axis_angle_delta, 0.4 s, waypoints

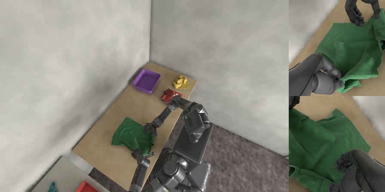R 314 -53 66, -19 -7 -98, 91 37 -20, 36, tips 15 21 124, 21 72 125, 4 72 125, -13 73 122, -28 75 109. L 293 170 72, 0 0 -100, -87 49 0, 0, tips 16 -38 126, 22 -52 126, 6 -51 127, -13 -47 122, -27 -49 109. Base. Camera 76 456 1383, 30 -52 -80, -87 -50 0

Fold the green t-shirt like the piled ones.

right position: -0.1 0.2 -1.0; rotation: -0.43 0.86 -0.27 0.4; gripper: 3.6; thumb: 0.0 0.0 0.0; index: 0.0 0.0 0.0; middle: 0.0 0.0 0.0; ring: 0.0 0.0 0.0; little: 0.0 0.0 0.0
left position: -0.1 0.0 0.0; rotation: -0.15 0.06 -0.99 0.3; thumb: 0.3 -3.7 -1.9; index: -0.3 2.1 -1.0; middle: -0.1 1.2 -0.7; ring: 0.0 -0.1 0.0; little: 0.0 0.0 0.0
base: 0.0 0.0 0.0
